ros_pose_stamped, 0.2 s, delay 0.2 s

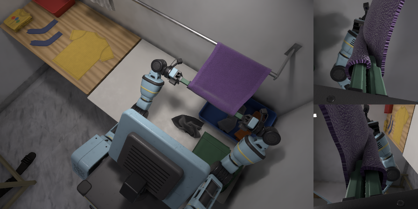R 602 -136 441, -1 100 0, 30 0 -95, 3. L 606 78 440, 0 -100 0, -30 0 95, 3. Base. Camera 198 -53 1267, 25 24 -94, 60 -80 -5
right_pose: {position: {x: 0.6024, y: -0.1358, z: 0.4413}, orientation: {x: -0.699, y: -0.110, z: -0.107, w: 0.699}}
right_gripper: {position: 0.0028}
left_pose: {position: {x: 0.6063, y: 0.0779, z: 0.4404}, orientation: {x: 0.701, y: -0.105, z: 0.108, w: 0.698}}
left_gripper: {position: 0.0028}
base: {forward: 0.0000, left: 0.0000, turn_left: 0.000}

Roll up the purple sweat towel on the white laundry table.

right_pose: {position: {x: 0.6024, y: -0.1364, z: 0.4414}, orientation: {x: -0.698, y: -0.111, z: -0.106, w: 0.699}}
right_gripper: {position: 0.0001}
left_pose: {position: {x: 0.6064, y: 0.0777, z: 0.4406}, orientation: {x: 0.701, y: -0.105, z: 0.108, w: 0.698}}
left_gripper: {position: 0.0000}
